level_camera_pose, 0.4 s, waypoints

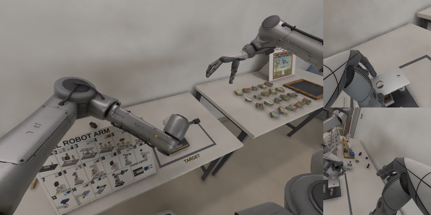R 302 284 553, -23 96 -14, -94 -17 31, 104, tips 9 -10 133, 25 112 135, 6 113 135, -11 113 131. L 77 521 394, 25 96 10, 40 -1 -92, 27, tips 15 -21 123, 17 -81 124, 7 -48 68, -11 -46 60. Base. Camera 637, 0 66 75, 100 0 0
R576571388477596486406483531104t500500500i500500500m500500500r500500500 L519630349525596510540499408027t500500500i500500500m500500500r500500500 B500500500

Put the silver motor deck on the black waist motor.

L520631348525596511541500409012t501482495i503519494m500500501
